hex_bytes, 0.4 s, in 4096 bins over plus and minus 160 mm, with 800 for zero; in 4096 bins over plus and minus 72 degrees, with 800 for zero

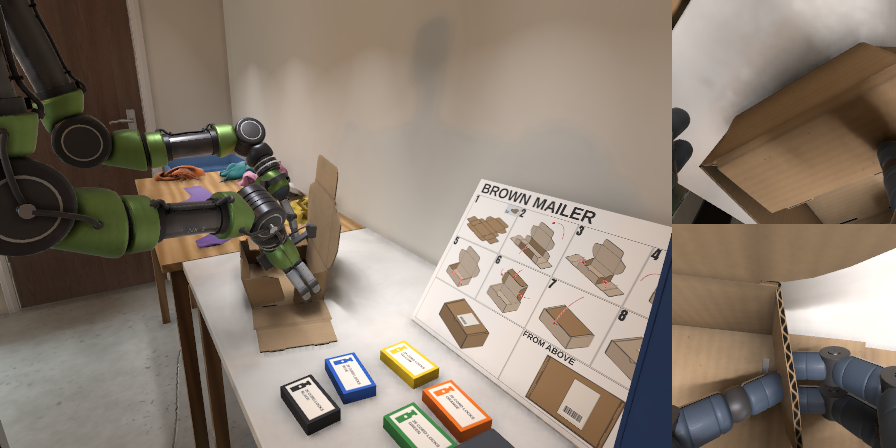R -56 415 769, 48 87 9, 40 -12 -91, 0, tips 0 -7 127, 12 7 130, -12 6 130. L -164 351 975, -7 100 -7, 91 3 -41, 126, tips 0 74 146, 12 -70 147, -12 -70 147. Base. Camera 1222, 0 32 95, 100 1 0

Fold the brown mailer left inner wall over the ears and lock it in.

7F8805804800800800FFF8008008008007F37E48008008007557C68007DE7586880068007F07FF800800800800800800800800800
